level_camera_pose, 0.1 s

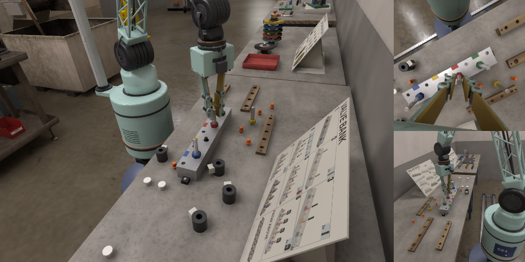R 31 465 757, 0 100 0, 85 0 52, 23. Base. Camera 582, -4 59 81, 100 7 0
R508616439500600500585500552023 B500500500

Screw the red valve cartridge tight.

hold
